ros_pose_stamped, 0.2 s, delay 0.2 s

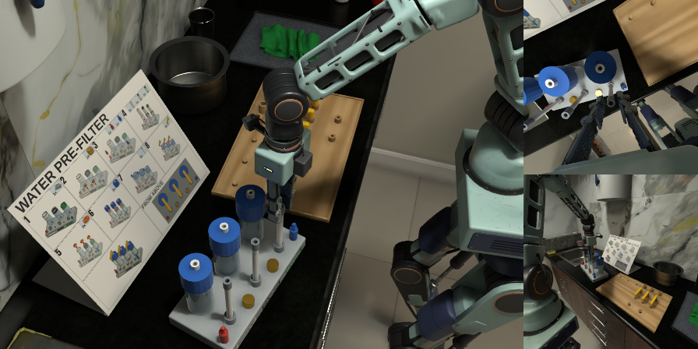R 456 180 177, 0 0 -100, -37 -93 0, 28. Base. Camera 370 883 1082, 11 -65 -75, -98 -17 0
pose: {position: {x: 0.4557, y: 0.1795, z: 0.1773}, orientation: {x: -0.982, y: 0.189, z: 0.000, w: 0.001}}
gripper: {position: 0.0281}
base: {forward: 0.0000, left: 0.0000, turn_left: 0.000}

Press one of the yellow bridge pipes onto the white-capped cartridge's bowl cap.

pose: {position: {x: 0.4561, y: 0.1750, z: 0.2056}, orientation: {x: -0.982, y: 0.187, z: 0.000, w: 0.001}}
